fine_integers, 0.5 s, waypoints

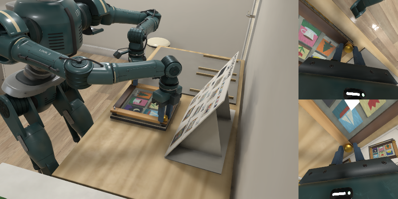R 554 46 857, -2 3 -100, 21 98 2, 31. L 301 216 856, 0 0 -100, -69 72 0, 31. Base. Camera 994 -841 1504, -43 75 -51, 84 53 7
55398,4623,85677,-3227,-30977,-435,3109,30104,21559,85646,-11696,29100,18,3115,0,0,0

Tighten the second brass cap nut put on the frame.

55426,4641,85650,14940,-27573,-577,3109,30098,21590,85679,-26113,17412,-42,3115,-4,12,2
